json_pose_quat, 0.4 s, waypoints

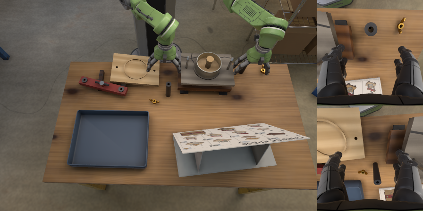R 494 -78 933, 0 -2 -100, 28 96 -1, 126, tips 19 -74 147, 18 69 149, -18 70 148, -18 -74 147. L 602 300 931, 1 2 -100, 27 96 2, 126, tips 18 74 146, 18 -69 149, -18 -69 148, -18 74 147. Base. Camera 1070 -230 1790, -41 8 -91, 23 97 -2
{"right": {"position": [0.494, -0.078, 0.933], "rotation": [0.002, 0.144, 0.990, -0.008], "gripper": 0.126, "thumb": [0.019, -0.074, 0.147], "index": [0.018, 0.069, 0.149], "middle": [-0.018, 0.070, 0.148], "ring": [-0.018, -0.074, 0.147]}, "left": {"position": [0.602, 0.300, 0.931], "rotation": [0.002, 0.138, 0.990, 0.011], "gripper": 0.126, "thumb": [0.018, 0.074, 0.146], "index": [0.018, -0.069, 0.149], "middle": [-0.018, -0.069, 0.148], "ring": [-0.018, 0.074, 0.147]}, "base": [0.000, 0.000, 0.000]}

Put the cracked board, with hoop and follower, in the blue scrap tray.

{"right": {"position": [0.495, -0.073, 0.991], "rotation": [0.002, 0.139, 0.990, 0.000], "index": [0.018, 0.094, 0.135], "middle": [-0.018, 0.093, 0.136]}, "left": {"position": [0.601, 0.295, 0.986], "rotation": [0.002, 0.143, 0.990, -0.003], "thumb": [0.018, 0.074, 0.147], "index": [0.018, -0.094, 0.136], "middle": [-0.018, -0.094, 0.136]}, "base": [0.000, 0.000, 0.001]}
